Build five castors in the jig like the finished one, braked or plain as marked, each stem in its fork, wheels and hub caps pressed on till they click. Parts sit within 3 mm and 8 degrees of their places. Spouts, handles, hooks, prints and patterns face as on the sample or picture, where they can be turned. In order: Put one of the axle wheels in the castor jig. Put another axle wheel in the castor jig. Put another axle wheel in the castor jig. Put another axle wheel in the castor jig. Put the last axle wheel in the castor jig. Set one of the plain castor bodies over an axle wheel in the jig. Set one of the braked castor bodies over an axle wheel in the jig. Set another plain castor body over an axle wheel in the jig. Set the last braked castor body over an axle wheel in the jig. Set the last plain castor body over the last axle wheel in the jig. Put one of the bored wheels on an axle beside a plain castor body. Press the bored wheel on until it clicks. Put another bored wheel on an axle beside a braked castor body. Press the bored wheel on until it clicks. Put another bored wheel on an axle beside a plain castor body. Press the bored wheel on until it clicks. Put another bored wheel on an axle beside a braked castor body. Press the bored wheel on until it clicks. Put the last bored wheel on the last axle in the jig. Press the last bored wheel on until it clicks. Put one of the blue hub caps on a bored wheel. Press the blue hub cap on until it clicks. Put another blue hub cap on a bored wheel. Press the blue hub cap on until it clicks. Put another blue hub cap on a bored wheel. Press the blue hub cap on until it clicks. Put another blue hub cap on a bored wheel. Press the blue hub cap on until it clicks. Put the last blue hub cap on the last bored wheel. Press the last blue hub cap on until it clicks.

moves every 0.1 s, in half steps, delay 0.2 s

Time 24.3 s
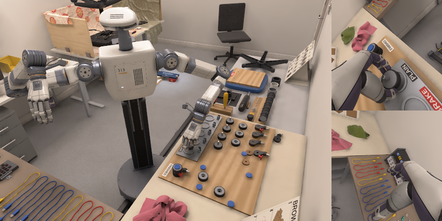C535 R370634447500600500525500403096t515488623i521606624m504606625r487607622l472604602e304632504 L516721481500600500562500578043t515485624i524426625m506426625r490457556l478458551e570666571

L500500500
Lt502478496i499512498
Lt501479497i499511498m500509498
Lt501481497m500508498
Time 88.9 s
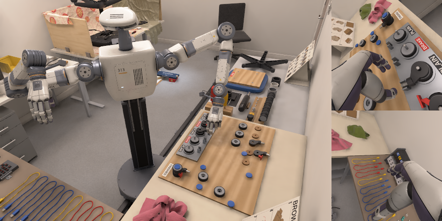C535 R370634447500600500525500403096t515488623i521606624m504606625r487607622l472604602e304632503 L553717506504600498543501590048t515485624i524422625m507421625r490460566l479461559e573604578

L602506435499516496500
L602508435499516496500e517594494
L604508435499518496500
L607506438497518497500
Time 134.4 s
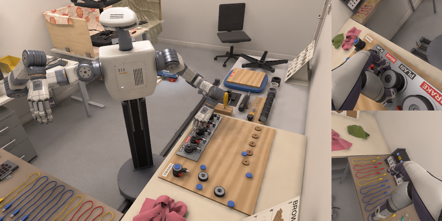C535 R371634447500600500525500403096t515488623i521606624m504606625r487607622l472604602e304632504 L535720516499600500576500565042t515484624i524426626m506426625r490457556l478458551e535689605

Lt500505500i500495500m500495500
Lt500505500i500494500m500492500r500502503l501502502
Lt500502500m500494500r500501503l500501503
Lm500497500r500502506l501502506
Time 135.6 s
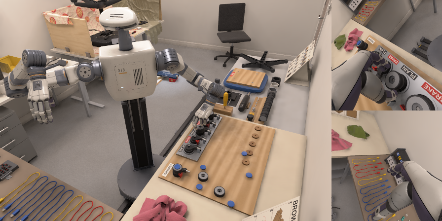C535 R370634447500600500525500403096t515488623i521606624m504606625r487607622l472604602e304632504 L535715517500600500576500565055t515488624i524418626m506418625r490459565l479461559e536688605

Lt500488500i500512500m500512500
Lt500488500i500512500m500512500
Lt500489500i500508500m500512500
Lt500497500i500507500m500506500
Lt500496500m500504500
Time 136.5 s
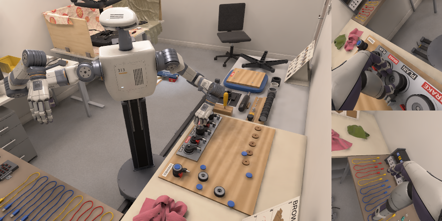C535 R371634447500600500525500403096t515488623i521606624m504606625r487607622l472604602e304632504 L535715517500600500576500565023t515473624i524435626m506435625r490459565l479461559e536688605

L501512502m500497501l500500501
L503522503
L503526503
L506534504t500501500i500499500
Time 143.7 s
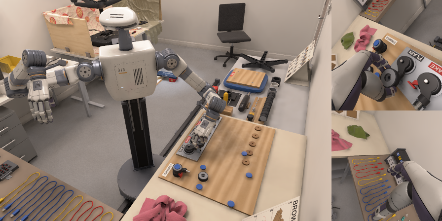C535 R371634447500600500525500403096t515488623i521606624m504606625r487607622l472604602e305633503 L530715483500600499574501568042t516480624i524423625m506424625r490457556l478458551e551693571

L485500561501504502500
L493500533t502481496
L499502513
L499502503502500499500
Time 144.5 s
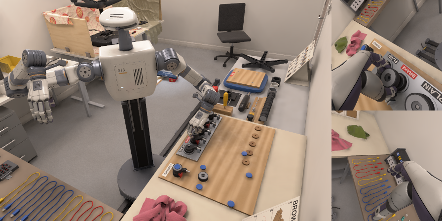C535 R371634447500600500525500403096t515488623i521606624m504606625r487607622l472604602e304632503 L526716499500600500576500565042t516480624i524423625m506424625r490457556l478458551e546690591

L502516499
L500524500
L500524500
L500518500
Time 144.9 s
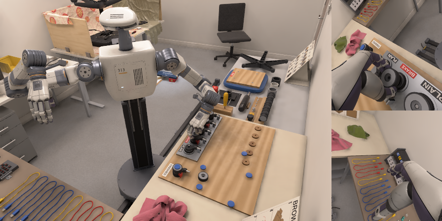C535 R371634447500600500525500403096t515488623i521606624m504606625r487607622l472604602e304632503 L526717499500600500576500565042t516480624i524423625m506424625r490457556l478458551e546690591

L500510500t501486497i499508499m500506498
Lt500495500i500503500m500502500
L500500500t500501500i500499500m500499500
Lt500503500i500497500m500497500
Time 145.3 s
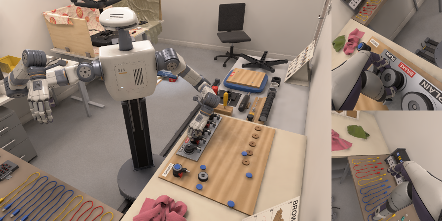C535 R371634447500600500525500403096t515488623i521606624m504606625r487607622l472604602e304632503 L526720499500600500576500565042t516481624i524423625m506424625r490457556l478458551e545690591

Lt500504500i500495500m500495500
Lt500507500i500494500m500494500r500502504l500502504
Lt500505500i500498500m500497500r500501503l500501503
Lr500502507l501502506
L500490500r500500504l500500503
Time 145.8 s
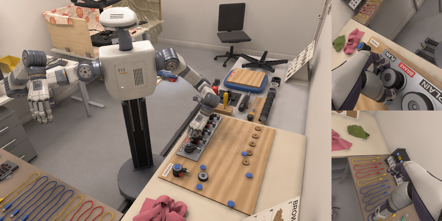C535 R371634447500600500525500403096t515488623i521606624m504606625r487607622l472604602e304632503 L526720499500600500576500565052t515486625i524418626m506419625r490457557l478459552e545690591

L500474500r500500504l500500503
L500468500r500500502l500500502
L497476499r500500502
hold
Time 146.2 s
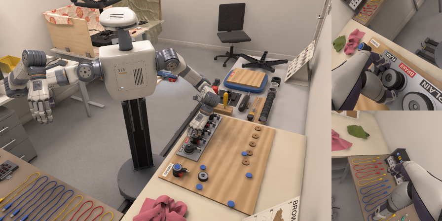C535 R371634447500600500525500403096t515488623i521606624m504606625r487607622l472604602e304632503 L526718499500600500576500565056t515489625i524418625m506418625r490459563l478460557e545690591

Lr500501501l500500501
L500500500r500501501
Lt500488500i500512500m500512500r500501501l501501501
hold
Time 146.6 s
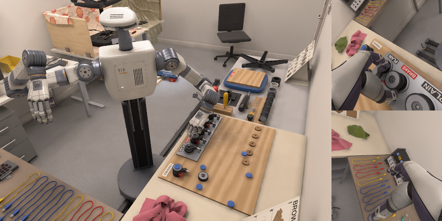C535 R371634447500600500525500403096t515488623i521606624m504606625r487607622l472604602e304632503 L526715499500600500576500565056t515489625i524418625m506418625r490459565l478460559e547689590

Lt500489500i499512500m500512500
Lt500491500
Lt499497500i500506500m500505500
Lt499496500m500504500
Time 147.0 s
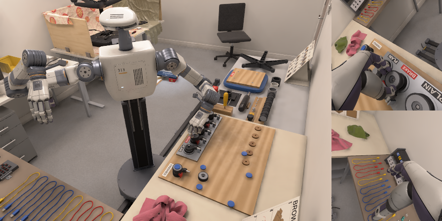C535 R371634447500600500525500403096t515488623i521606624m504606625r487607622l472604602e304632503 L526715499500600500576500565031t516477625i524430626m506431625r490460566l479461559e547689590

Lt500493498i500505499m500504499
Lt500498500i500501500m500501500
L500502500
L500508500
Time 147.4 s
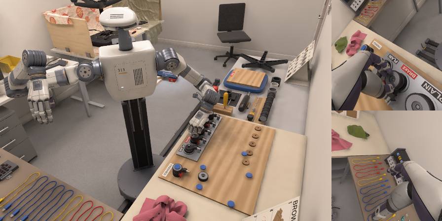C535 R371634447500600500525500403096t515488623i521606624m504606625r487607622l472604602e304632503 L526715499500600500576500565019t515470624i524436625m506436625r490460566l479461559e547689590

L501518502
L503526503
L506532504
L506538504t500499500
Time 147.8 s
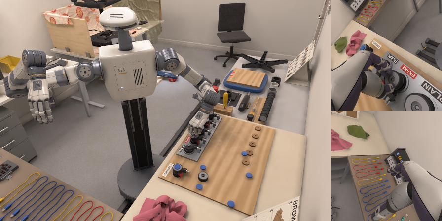C535 R370634447500600500525500403096t515488623i521606624m504606625r487607622l472604602e304632503 L526717499500600500576500565021t515472625i524436625m506435625r490460566l479461559e546689591

L507542506502500499500m501500500e481512512
hold
hold
L508542503t501500500
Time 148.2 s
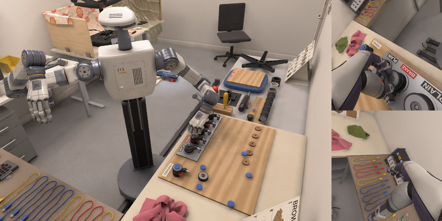C535 R370634447500600500525500403096t515488623i521606624m504606625r487607622l472604602e305633503 L526717499501600498576501565021t514471624i524435625m506435625r490460566l479461559e546689591

hold
L506540504t501503500i500498500m500498500
L505530502m500497500
L503520501i500497501
L502508499t502504501m499496501
L499498498t502511502i500490502m499490501
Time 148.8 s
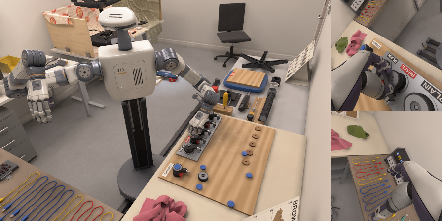C535 R370634447500600500525500403096t515488623i521606624m504606625r487607622l472604602e304632503 L526717499500600499576501565022t514471623i524434624m507435625r490460566l479461559e545690591

L500482494t502524501i500477500m499478500
L499470481t500520500i500475499
L503474445t499509499i500489499m500492499
L506492410t499500500i500501500m501501500e529510403
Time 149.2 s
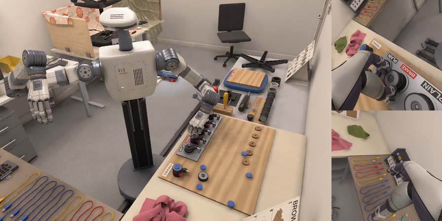C535 R371634447500600500525500403096t515488623i521606624m504606625r487607622l472604602e304632504 L526716499500600500576500565044t516482625i524424626m506423626r490460566l479461559e546690590

L510508385i500505500e520516383
L509516377i500504500e507520378
L506520376m500501500
L505520378
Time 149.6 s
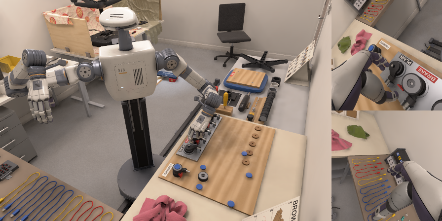C535 R370633447500600500525500403096t515488623i521606624m504606625r487607622l472604602e304632504 L527713484500600500576500565061t515491625i524415625m506415625r490460566l479461559e552691574

L507520378498500501500
L507520378
L508518386
L506516397
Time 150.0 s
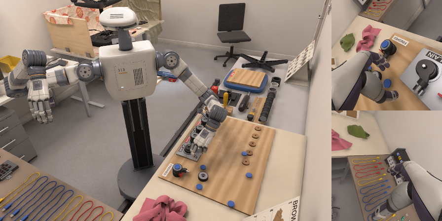C535 R370634447500600500525500403096t515488623i521606624m504606625r487607622l472604602e304632504 L528717461500600501576500565059t515491625i524416625m506416625r490460566l479461559e551693550

L503512424
L501508452
L502504478
hold
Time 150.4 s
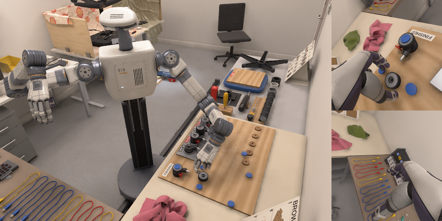C535 R370634447500600500525500403096t515488623i521606624m504606625r487607622l472604602e304632503 L529720440500600501576500565059t515491625i524416625m506416625r490460566l479461559e547692532

hold
hold
L500512500
L500526500
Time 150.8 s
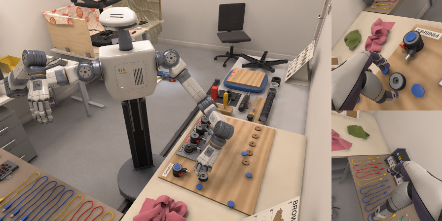C535 R371634447500600500525500403096t515488623i521606624m504606625r487607622l472604602e304632503 L530720438500600500576500565059t515491625i524416625m506416625r490460566l479461559e546691529

L498540501
L498546501
L500540500
L500530500t500495499i500506500m500506500
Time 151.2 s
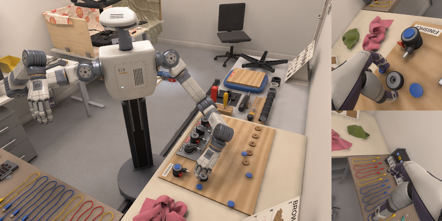C535 R371634447500600500525500403096t515488623i521606624m504606625r487607622l472604602e304632503 L530726438500600500576500565059t515491625i524416625m506416625r490460566l479461559e545692530

L500516500t500489499i500510500m500511500
L500510500t500490500i500505500m500505500
Lt500496500i500505500m500505500
Lt500495500i500503500m500503499
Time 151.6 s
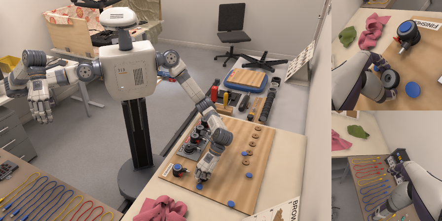C535 R371634447500600500525500403096t515488623i521606624m504606625r487607622l472604602e304632503 L530731438500600500576500565046t515484624i524423625m506423625r490460566l479461559e544694531

Lt501482497i499510499m500510498r500499498l500499498
Lt502468491i498515497m499515495r500500497l500500497
Lt503466490i498516497m499516495r500500497l501500497
L500492500i498518496m500517495r500500497l501500498
L500476500500498500500t502471492i498517497m500516496r500500497l501499498
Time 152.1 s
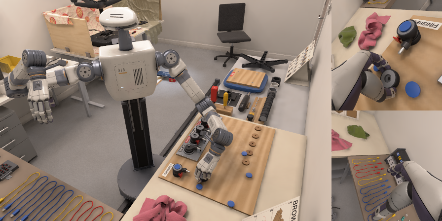C535 R371634447500600500525500403096t515488623i521606624m504606625r487607622l472604602e304632503 L530731438500600500576500565042t515482624i524425625m506425625r490460564l479461557e544694531

L500450500500496500500t502475493i499514497m500514496r500500497l500500498
L498428505500496500500t501479495i499512498m500511497r500500497l500500498e509490496
L491426527500494500500t501484497i499509498m500509498l500500498
L480444561500492500500t501487498i499507499m500507498r500499497l500499498
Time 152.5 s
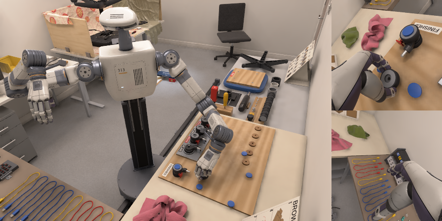C535 R371634447500600500525500403096t515488623i521606624m504606625r487607622l472604602e304632503 L530725438500600500575500567041t515482624i524425625m506425625r490460560l479460555e545693531

L472470590500490500500t501489499i499506499m500506499l500499498
L468488606501490502500t501489499
L466498612501490502500t501486498r499499499l500499499
L466502614502490499500t501484497i499507499m500507498e500514611
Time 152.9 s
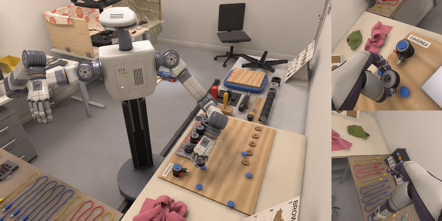C535 R370634447500600500525500403096t515488623i521606624m504606625r487607622l472604602e305632503 L526715450500600499571500571043t515483625i524425625m506425625r491459557l479459552e548694539

L466502607502490499500r499499499l500499499
L467500598501490502500t501483497i499508499m500508498r500498499
L474500578501492502500
L484500553t501483497
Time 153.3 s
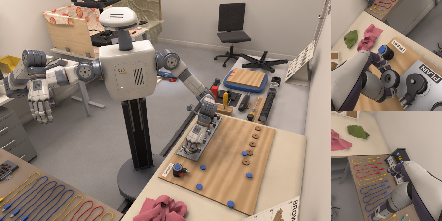C535 R371634447500600500525500403096t515488623i521606624m504606625r487607622l472604602e305632503 L519715472500600499566500575042t515483624i524425625m506425625r490458556l478458551e548696561

L491500531502498499500
hold
hold
hold
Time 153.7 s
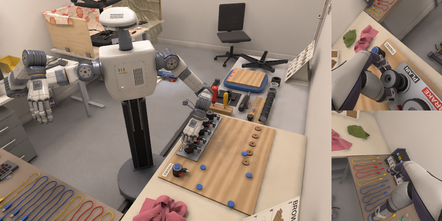C535 R371634447500600500525500403096t515488623i521606624m504606625r487607622l472604602e304632503 L516715482500600500563500577042t515483624i524425626m506425625r490457556l478458551e547695573

Lt501484497i498508498m501508498
L500502500
L500510500
L499518498498500501500t501482497i499509499
L499524498t502480496m500509497
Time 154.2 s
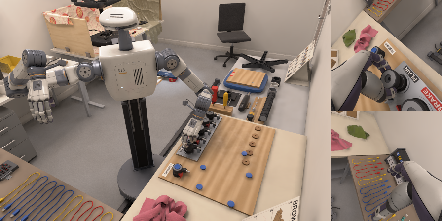C535 R371634447500600500525500403096t515488623i521606624m504606625r487607622l472604602e304632503 L516715482500600500563500577042t515483624i524425625m506425625r490457556l478458551e547695573

L500526500i499510498m500510497
L500520500
L500510500t501486498i499507499m500507499
L500502500t500495500i499502500m500502500
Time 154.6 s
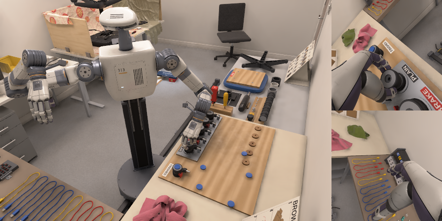C535 R371634447500600500525500403096t515488623i521606624m504606625r487607622l472604602e304632503 L516719481500600499563501577042t516483624i524425625m507425625r490457556l478458551e546696575

L500500500t500501500i500499500m500499500
Lt500503500i500497500m500497500
Lt500504500i500495500m500495500
Lt500505500i500493500m500493500r500502504l500502504
Lt500503500i500496500m500496500r500501503l500501503
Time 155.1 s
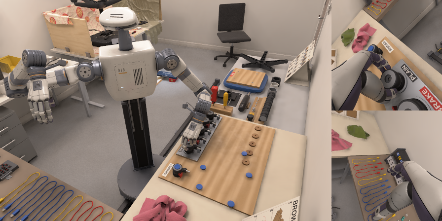C535 R370634447500600500525500403096t515488623i521606624m504606625r487607622l472604602e304632503 L516720481500600499563501577046t516485625i524424625m506424625r490457556l478458551e545696575

Lt500501500r500502507l501502506
L500490500r500500504l500500503
L500474500r500500504l500500503e503500490
L500468500r500500502l500500502
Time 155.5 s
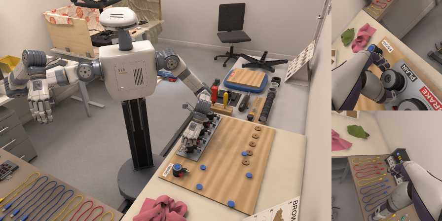C535 R370634447500600500525500403096t515488623i521606624m504606625r487607622l472604602e304632503 L516720481500600499563501577056t515489625i524418625m506418626r490459560l478460554e545696575

L500478500502500499500r500500502
L503490501
Lr500501501l501500501
Lr500501501
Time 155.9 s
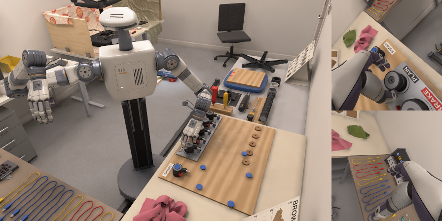C535 R370634447500600500525500403096t515488623i521606624m504606625r487607622l472604602e304632503 L516716481500600499563501577056t515489625i524418625m506418626r490459564l478460558e546696574

Lr500501501
Lt500488500i500512500m500512500l500501501
hold
Lt500489500i500512500m500513500
Lt500491500m500506500
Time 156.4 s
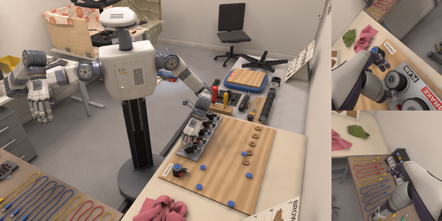C535 R371634447500600500525500403096t515488623i521606624m504606625r487607622l472604602e304632503 L516715482500600500563500577051t515487625i524421626m506421626r490460566l479461559e547696573

Lt500497500i500505500m500505500
Lt500496500
Lt500493498i499505499m500505498l500500499
Lt500499500i500501500m500501500l501500500
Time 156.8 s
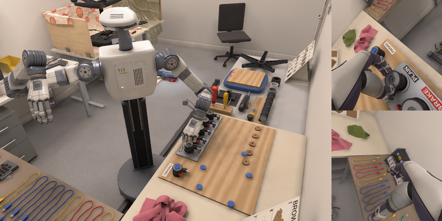C535 R371634447500600500525500403096t515488623i521606624m504606625r487607622l472604602e304632503 L516715482500600500563500577026t515474625i524433626m506433626r490460566l479461560e547696573

L500504500t499500500
L500510500
L501518502m500499500
L501524504
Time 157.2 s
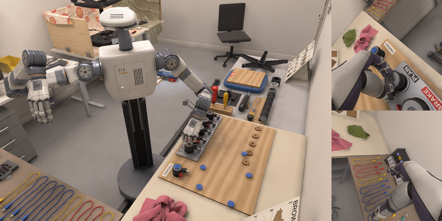C535 R371634447500600500525500403096t515488623i521606624m504606625r487607622l472604602e304632503 L516715482500600500563500577020t515471624i524436625m506436625r490460566l479461560e547696573

L504530505
L506538504
L506540504t501500500
Li499500500
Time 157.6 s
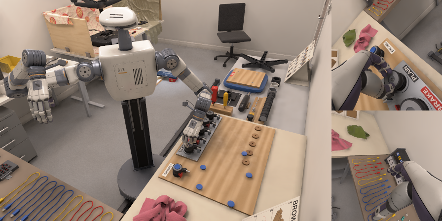C535 R370634447500600500525500403096t515488623i521606624m504606625r487607622l472604602e305632503 L516717482500600499563501578021t515471624i524435625m506435625r490460566l479461560e546696575

L506540504
Lt501498500i499501500m500502500
Lt501492499i499504500m500504499r500500498l500499498
Lt502489498i499506499m500506498l500500498
L504530500t502492499i500504499m500503499
